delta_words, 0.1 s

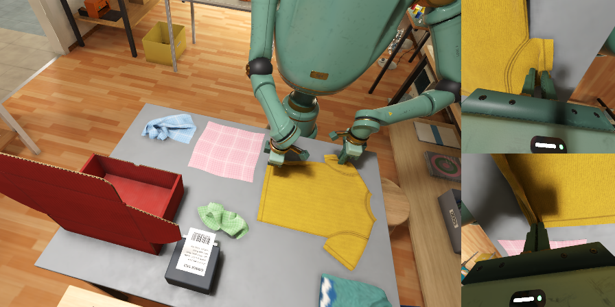R 206 746 561, 5 97 23, -23 23 -95, 2. L 484 770 596, 0 100 0, 23 0 97, 13. Base. Camera 784, 5 79 62, 100 -6 0

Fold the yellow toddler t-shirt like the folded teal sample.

R near 1 tipaway 0 close 1 L right 1 down 3 near 3 tipaway 0 close 3 B500500500
